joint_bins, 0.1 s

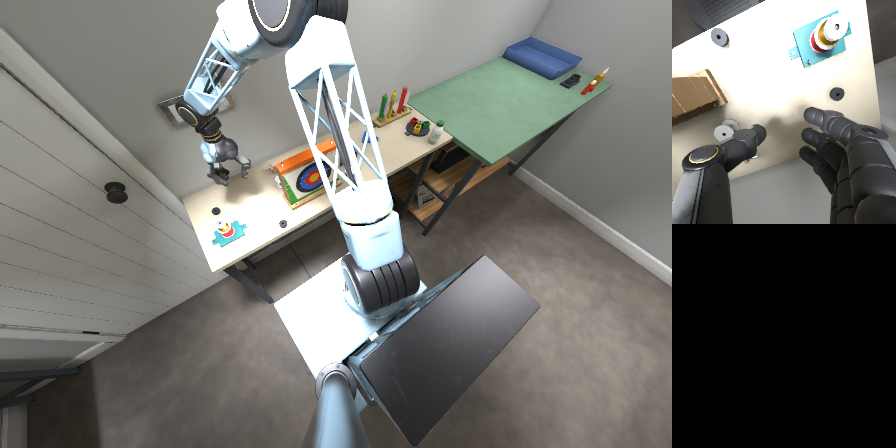R joints 14 39 34 100 -27 49 -31, 722 136 190, 0 2 -100, 45 89 2, 47, tips 0 -36 176, 30 34 178, 0 34 178, -30 34 178. Torso joints 679. Base. Camera -6 165 863, 40 -29 -87, -59 -81 0

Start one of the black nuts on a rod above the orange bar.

123 135 130 124 120 127 122 80 128 128 128 128 128 128 128 128 128 128 128 128 128 128 128 128
